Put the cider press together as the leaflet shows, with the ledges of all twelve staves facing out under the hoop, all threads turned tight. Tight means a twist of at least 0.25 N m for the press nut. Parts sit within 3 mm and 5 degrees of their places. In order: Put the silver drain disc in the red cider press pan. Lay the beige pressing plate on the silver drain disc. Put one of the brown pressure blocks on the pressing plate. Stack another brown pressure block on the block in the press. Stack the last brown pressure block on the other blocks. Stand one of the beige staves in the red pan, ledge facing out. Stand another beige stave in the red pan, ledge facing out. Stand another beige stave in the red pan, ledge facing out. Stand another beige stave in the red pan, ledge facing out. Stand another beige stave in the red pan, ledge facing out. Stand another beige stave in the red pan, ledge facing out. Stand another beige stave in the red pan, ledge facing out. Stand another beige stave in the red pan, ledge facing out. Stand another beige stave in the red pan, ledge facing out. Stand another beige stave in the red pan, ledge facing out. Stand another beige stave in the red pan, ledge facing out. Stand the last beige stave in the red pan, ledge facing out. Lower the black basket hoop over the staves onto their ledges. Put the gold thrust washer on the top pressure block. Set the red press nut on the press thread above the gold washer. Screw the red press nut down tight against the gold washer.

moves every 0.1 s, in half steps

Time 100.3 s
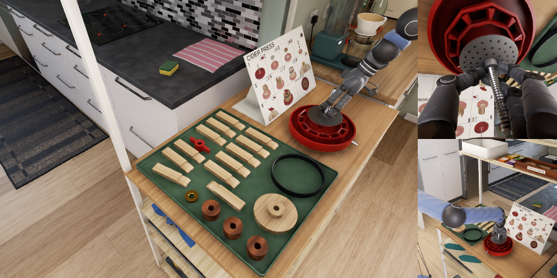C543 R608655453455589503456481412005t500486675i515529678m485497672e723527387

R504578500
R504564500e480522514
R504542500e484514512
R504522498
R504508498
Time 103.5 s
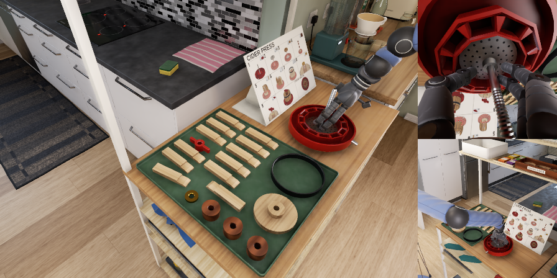C543 R608666453456590504456482412045t500467676i515537678m485532678e719531390

R506460500
R506426500498500504500
R504394498t500501500
R504374496t500501500
R502368496e524462481
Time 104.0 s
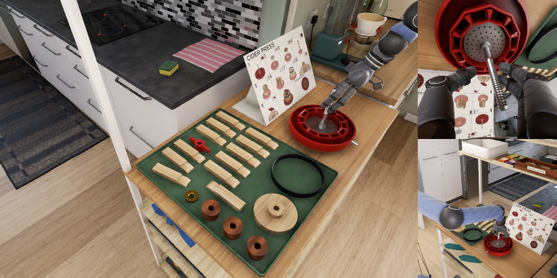C543 R610643453454588504456480412044t500466677i515532678m485532678e727526385

R502366496e520462482
R498370492t500497500i500503500m500504501e518468484
R473410463500498498500t500493500i500507500m500508501
R442456429502496498500m500507500
R422500406502496500500
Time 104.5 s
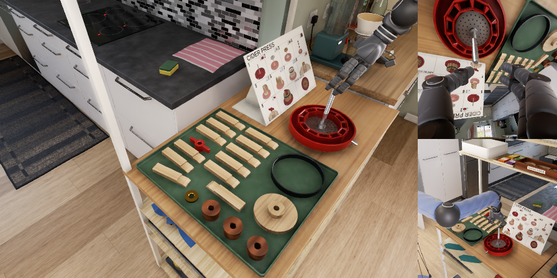C543 R603621444454589504457482412056t500460677i515538678m485539678e731520381

R418518400502496500500e482506516
R423530396502496500500e476504519
R425532394502496502500e471502521
R429536392502496502500e469508523
R433536392
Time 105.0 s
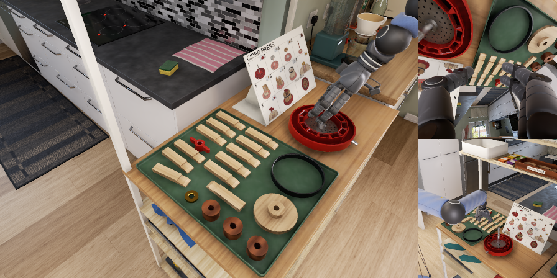C543 R583630418454589505460484410058t500459677i515539678m485540678e724520387

R435540392502496500500
R435538392
R435540392502496502500e443518539
R435540392502496502500e437518538
R435538392502496502500e429522540
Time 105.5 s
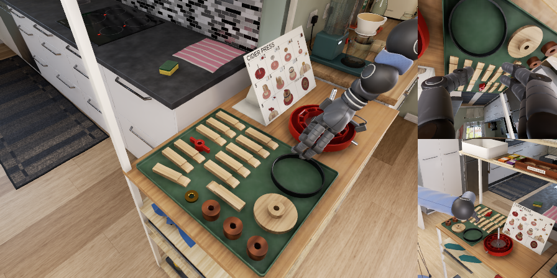C543 R566641390453588505462485409058t500459677i515539678m485540678e709525397

R435540390502496500500
R437540392
R435540392502498502500e401538538
R440544398502498502500
R448548411502496500500
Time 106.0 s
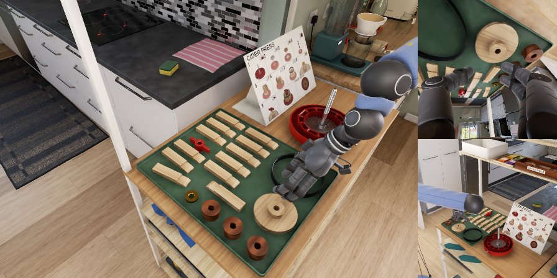C543 R550653364453588506464487408058t500459677i515539678m485540678e682533408

R465552439502498500500
R483546470
R498528490
R502508498
hold
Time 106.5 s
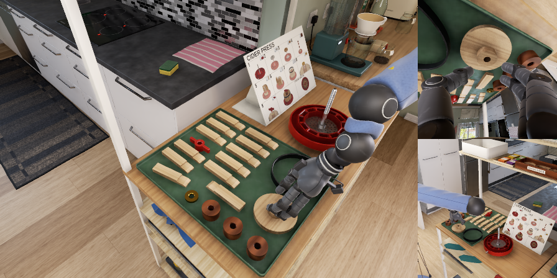C543 R547661358453588506464487407058t500459677i515539678m485540678e672543410

hold
hold
hold
R496500496
R494504496502498500500e494496502
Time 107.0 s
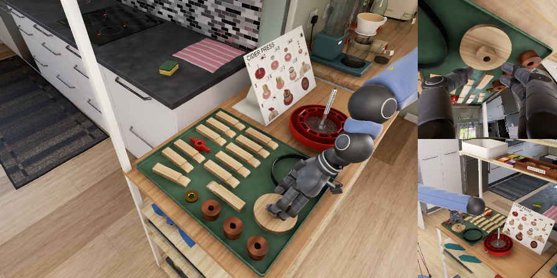C543 R546661358453588506464487407058t500459677i515539678m485540678e672543410

R494512496e494504500
R498520496
R500530496
R500532498
R500526498
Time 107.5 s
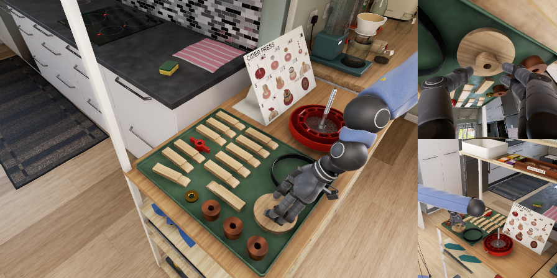C543 R546668358453588506465488407058t500459677i515539678m485540678e671547410

R500518496
R500510498
hold
Rt500505500i500495500m500495500
hold
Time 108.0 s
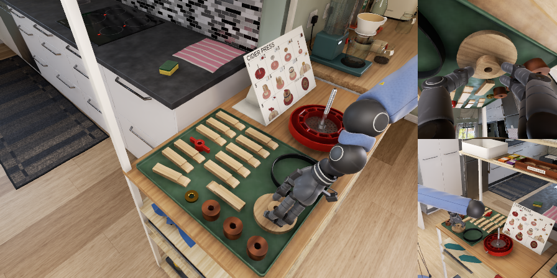C543 R546670358453588507465489407053t500462676i515537678m485538678e671549409

Ri500495500m500495500
Rt500505500i500495500m500495500
Ri500499500m500495500
Rt500505500m500495500
Rt500505500m500495500
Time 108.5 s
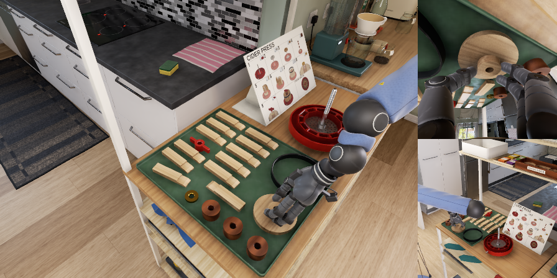C543 R546670358453588507465489407044t500467676i515536679m485530678e671549409

Rm500495500
Rt500505500m500495500
Rt500504500m500495500
Rt500504500m500495500
Rt500504500i500499499m500495500
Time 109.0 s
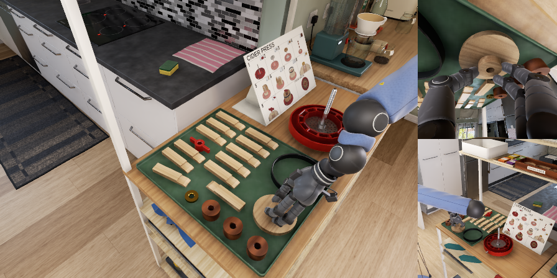C543 R546670358453588507465489407036t500472676i515537679m485524678e671549409

Rt500499500m500495500
Rt500499500m500495500
Ri500499500m500494500
Rm500494500
Rm500494499
Rm500493499
Rm500493499
Rt500501500m500493499
Rt500501500m500492499
hold
R500502496500500498500m500492499
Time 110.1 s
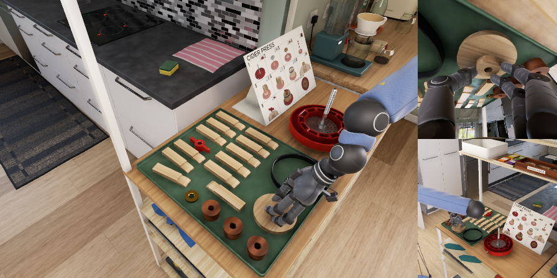C543 R546670358453588506465488407036t500468677i515537678m485517680e671549409

Rm500491499
Rt500502499
Rm500494498
Rt500512497i500493499m500490496
Rt500521494i500486497m500483493
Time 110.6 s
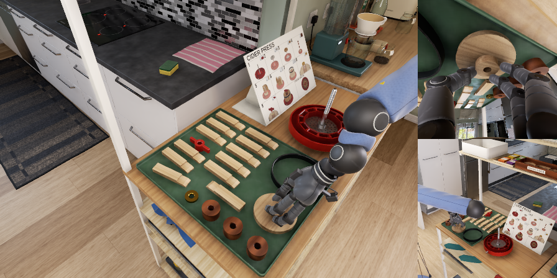C543 R546670358453588506465488407034t500468677i515533678m485515679e671549409

Rt500528490i500481495m500478490
Ri500485496
Rt500527490i500485496m500479491
hold
Rt500526490
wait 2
R500480498
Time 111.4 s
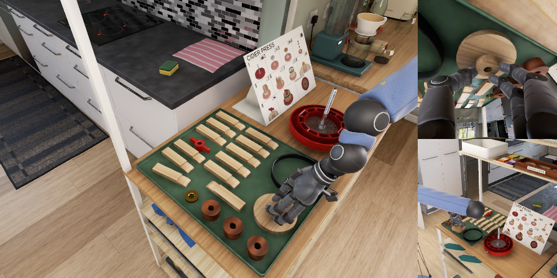C543 R546670358452588506465487407031t500469677i515531677m485513679e672549409

R502454502e502464504
R515430526e530440499
R535416553t500524492i500482495m500478490e572428488
R552416575e605430473
R560420588e615436463
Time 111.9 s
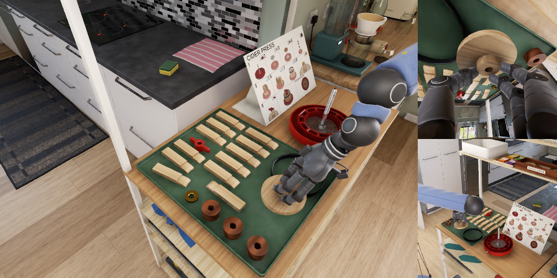C543 R553654368453588506465488407030t500471676i515533678m485514679e684535407

R560424594e615444459
R560428596e609454455
R560428594e601464452
R560428594e591466450
R560428594e583470450
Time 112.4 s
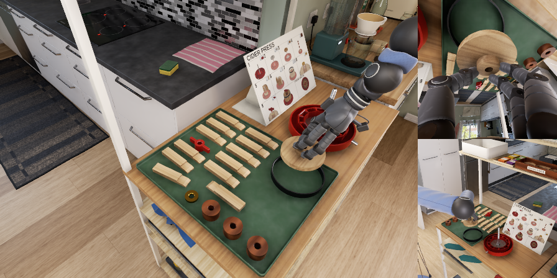C543 R567637390453588506466488407030t500471676i515533678m485514679e711523396

R562428594500502500500e577478450
R562430596e565486454
R564436596e557490457
R564440598e547492463
R566446600e537492469
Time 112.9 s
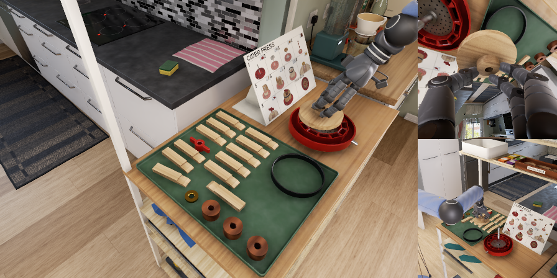C543 R586619419453588506465488407030t500471676i515533678m485514679e727518384

R567458604
R571470604
R572480602
R566488594
R546504567e500498500
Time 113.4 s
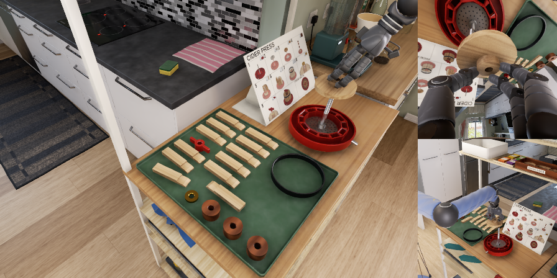C543 R604612446453588506465487407030t500471676i515533678m485514679e733519379

R527516537
R510514512
hold
hold
hold
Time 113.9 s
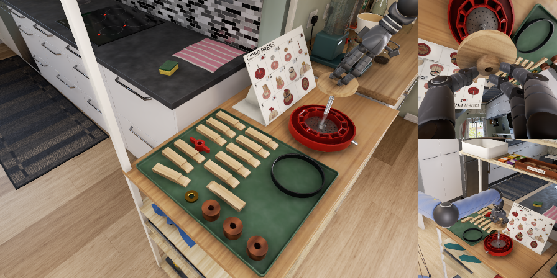C543 R607615451453588507465488407030t500471676i515533678m485514679e733518380

hold
hold
R498496496
hold
Rt500523492m500477489
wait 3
R500498498498500502500
R500500498
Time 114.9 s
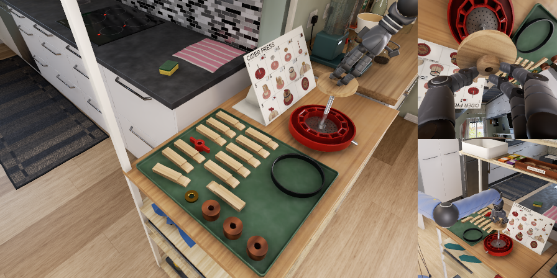C543 R607615451453588506465488407030t500471676i515533678m485514679e733519380

R502500498498500504500
R500500498
R500500498500500504500
R500498498500500504500
R502498500498500504500
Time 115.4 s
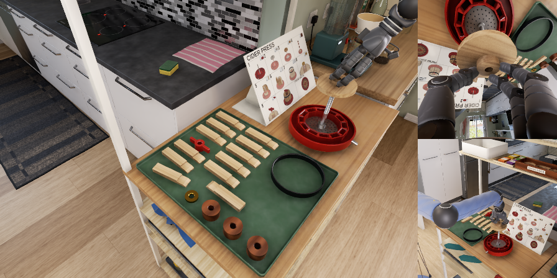C543 R608617452450586505465485407030t500471676i515533678m485514679e734520379

R500500500
R500500498498500504500
R500502498
R500504498
R500506496
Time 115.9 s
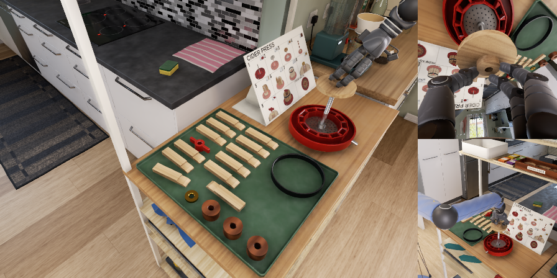C543 R608618452448585504466483408030t500471676i515533678m485514679e734520379

R500506496
R500506496
R498506496
R498506496
R498506498
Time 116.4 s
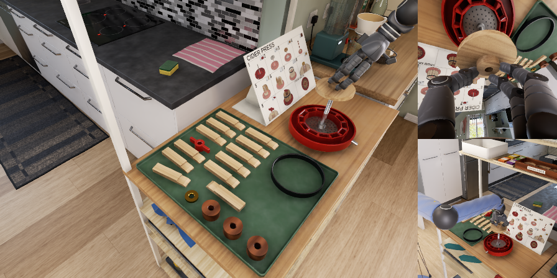C543 R608621452448585504466483408030t500471676i515533678m485514679e734521379

R500504498
hold
R500498496
hold
hold
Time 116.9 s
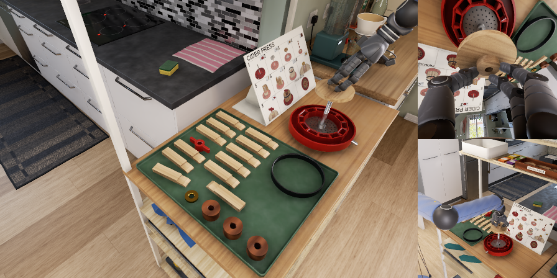C543 R608622452448585504466483408030t500471676i515533678m485514679e734521379

R500518496
R500542496
R500568498
R498580498e484518516
R498590496e482518520
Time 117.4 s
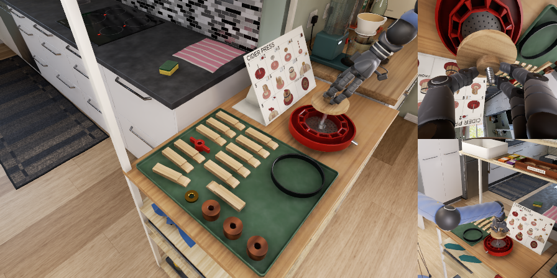C543 R608638452448585503466483408030t500471676i515533678m485513679e731524381

R500588496e480520519
R500584496e477524521
R500576496t500522493i500481494m500477488e478524517
R500556496e482520514
R500532496e488514510
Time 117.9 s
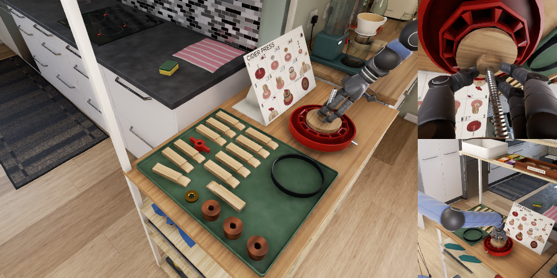C543 R608658452448585503466483408025t500472676i515533677m485505676e726529386

R502510496t500522492i500479493m500487494e494508506
Re496502504
R502496496
Rm500489495
R500496496500500500500t500517495i500484496m500492497
Rt500506499i500494499m500497499
Rt500499500i500501500m500501500
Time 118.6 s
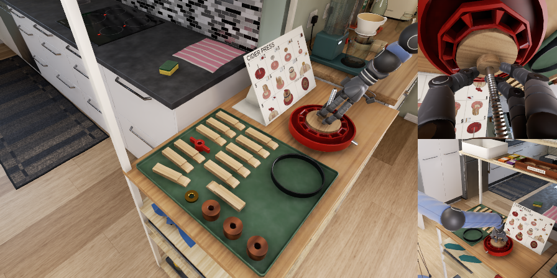C543 R608659452447585504466483408025t500472676i515534677m485505676e726530386

Rt500498500i500502500m500503500
R500498496t500497500i500503500m500504500
Rt500496500i500503500m500505500
Rt500486500i500511500m500525501
Rt500480500i500513500m500539500
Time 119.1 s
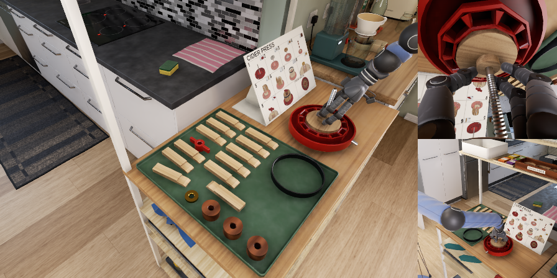C543 R608659452448585504466483408038t500466676i515539678m485514677e726530386

Rt500480500i500508501m500535500
Rt500485500i500501500m500516500
R500494498t500489500i500496500m500502501
R502478498t500493500i500494500m500497501
R502452498t500497500
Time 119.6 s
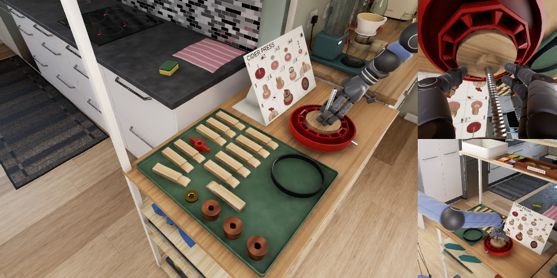C543 R608657452448585504466483408075t500446676i515544678m485543678e726529385

R502418498t500503501
R504392496t500510501
R504376494t500510501
R500374492500498500500t500501500i500499500m500499500e520468481
R486384482502492496500t500506499i500495499m500495499
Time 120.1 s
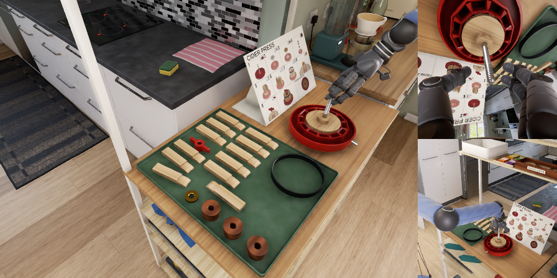C543 R609631452447585504466484408065t500454677i515542678m485542678e734523379

R467406463506482494500t500502500i500501500m500501500
R442452439512470488500
R422496418518462486500
R412520408520458484500e443482545
R412524406520456484500
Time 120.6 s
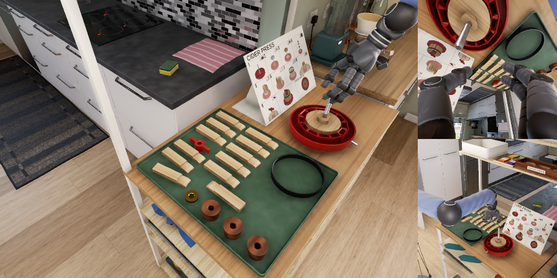C543 R597622438454589503486496401064t500456677i515542678m485542678e727518385

R412524406518456484500
R416528404516456486500
R416528406516456486500e411486554
R416528406514456486500e397482555
R416528406514456486500e383484555
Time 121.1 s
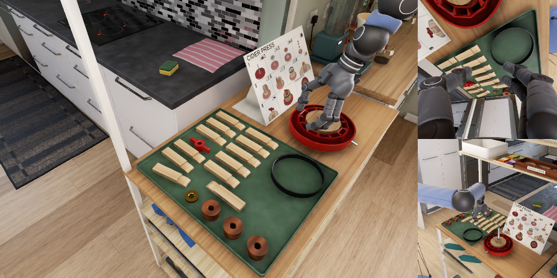C543 R573630412466594502530512405064t500456677i515542678m485542678e703514399

R416528406512456486500e379490551
R416530406512456486500e365492549
R418532406510456486500e357496542
R418530406510456486500e349496536
R420532406508456486500e347502528
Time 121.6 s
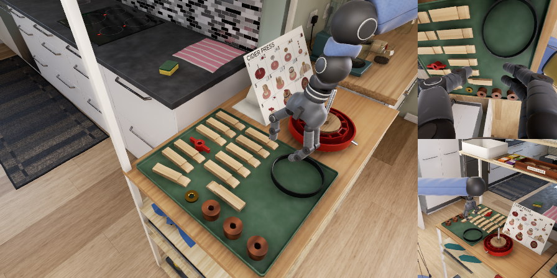C543 R554638390477597501563516424064t500456677i515542678m485542678e666511411

R420528408506456486500e342502518
R422530410506456486500e340506508
R420528410506456488500e342510498
R420528410504456488500e346510490
R420530408502456488500e344514480
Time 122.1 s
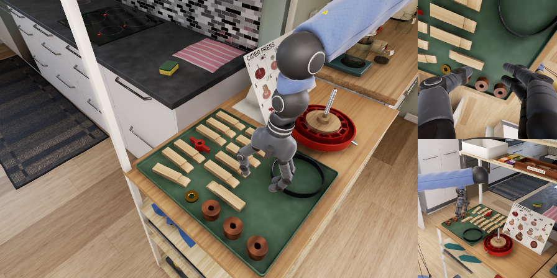C543 R533647367488599500589511456064t500456677i515542678m485542678e622512413

R420530408502456488500e341516468
R424536414502458488500
R432544420502462488500
R455544445502474494500
R479542473502488498500
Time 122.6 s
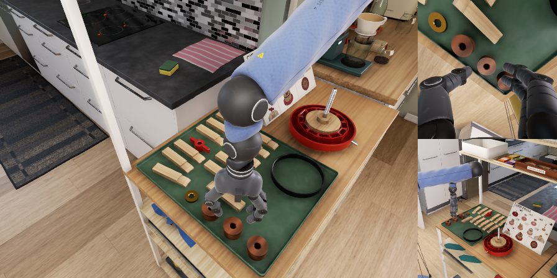C543 R514659344500600500600500493064t500456677i515542678m485542678e586518403

R496528494
hold
hold
R498498496500500500500
hold
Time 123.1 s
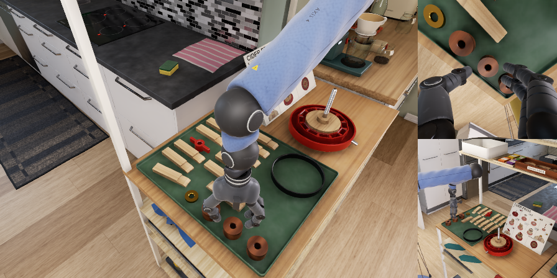C543 R513662344500600500600500494064t500456677i515542678m485542678e584521403

R498506496
R498516496
R500530496
R500538496
R500534496e496524500
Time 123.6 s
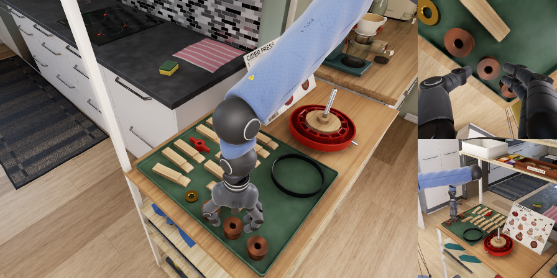C543 R513667343500600500600500494064t500456677i515542678m485542678e583525402

R500524498e496514498
R500514498
hold
hold
Rt500503500i500498500m500498500
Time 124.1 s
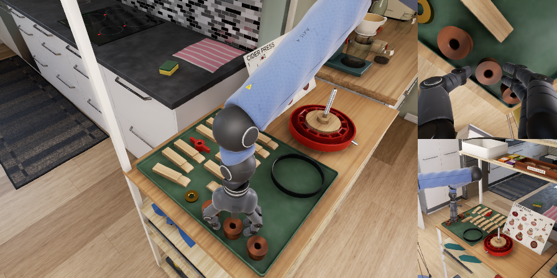C543 R513672343500600500600500494064t500456677i515542678m485542678e582527402

Rt500505500i500495500m500495500
Rt500505500
Rt500506500i500495500m500495500
Rt500506500i500495500m500495500
Rt500506500i500495500m500495500
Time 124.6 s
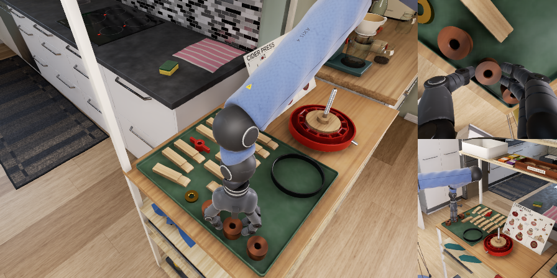C543 R513672343500600500600500494050t500463677i515536678m485536678e582527402

Rt500502500i500495500m500495500
Rt500505498i500497499m500497499
Rt500511497i500493498m500494498
Rt500517495i500490497m500490497
Ri500489498m500489498
Ri500488498m500488498
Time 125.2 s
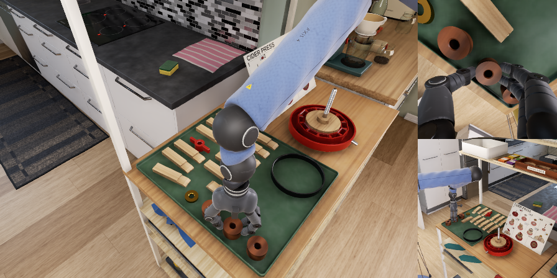C543 R513672343500600500600500494046t500466676i515534678m485535678e582527402

hold
Ri500488497
hold
R498496496
R498478496
R502456500
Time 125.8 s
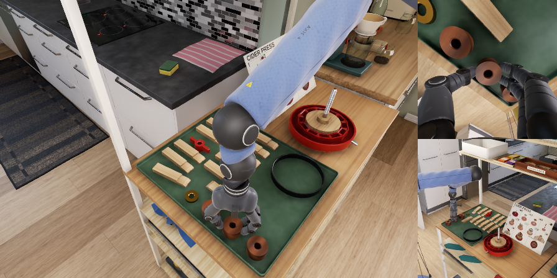C543 R513671343500600500600500494046t500466676i515534678m485534678e582526402

R519438522
R545434547
R566438574
R578446586e619448535
R582452592e623452529
